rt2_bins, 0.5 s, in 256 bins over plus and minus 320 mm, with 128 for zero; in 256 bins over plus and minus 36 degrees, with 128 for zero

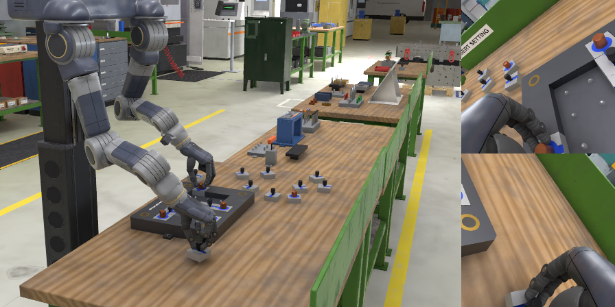R 504 -301 47, 1 0 -100, 82 57 0, 6, tips 15 35 124, 24 56 125, 6 57 126, -10 41 59, -21 41 53. L 326 103 53, 4 3 -100, -98 -22 -4, 12, tips 15 -32 124, 24 -59 125, 6 -58 126, -10 -43 56, -22 -41 51. Base. Camera 1036 -1453 640, -35 90 -27, 93 37 2

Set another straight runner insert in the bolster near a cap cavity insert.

0 118 156 151 130 127 139 255 128 129 128 128 128 128 128 127 128 128 128 127 128 128 128 130 131 137 128 128 128 188 128 131 128 128 125 128 128 125 128 128 129 130 128 128 129 128 128 128
